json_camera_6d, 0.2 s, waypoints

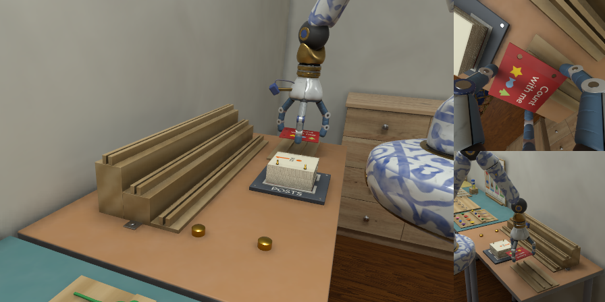R 201 -51 879, -5 95 32, 30 -29 91, 112, tips 0 -65 147, 56 31 147, -56 31 147. Base. Camera 301, 5 -95 -31
{"arm": {"position": [0.201, -0.051, 0.879], "rotation": [-0.953, -0.146, 0.267, 0.299, -0.292, 0.909], "gripper": 0.112, "thumb": [0.000, -0.065, 0.147], "index": [0.056, 0.031, 0.147], "middle": [-0.056, 0.031, 0.147]}, "base": [0.000, 0.000, 0.000]}

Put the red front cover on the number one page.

{"arm": {"position": [0.190, -0.042, 0.845], "rotation": [-0.995, -0.026, -0.092, -0.079, -0.322, 0.943], "gripper": 0.098, "thumb": [0.000, -0.062, 0.147], "index": [0.047, 0.028, 0.148], "middle": [-0.047, 0.027, 0.147]}, "base": [0.000, 0.000, 0.000]}
